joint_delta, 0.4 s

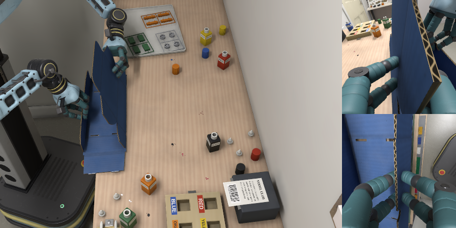R joints 21 33 -80 114 5 -73 -119, 317 -33 873, 37 15 -92, -85 -34 -40, 0, tips 19 -3 131, 19 10 128, -19 10 129, -19 -2 131. L joints -13 44 -25 94 127 -44 -33, 364 129 925, 31 -90 -29, -94 -26 -20, 0, tips 18 7 131, 19 -6 129, -19 -7 130, -19 5 131. Torso joints 863. Base. Camera 869 -771 1903, -20 61 -77, 95 31 0

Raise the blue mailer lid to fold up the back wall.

R499497500497496498503501t500521487i500476486m500470482r500533473 L590489481421525468629500t500477486i500529480m500534477r500468475 B500500500
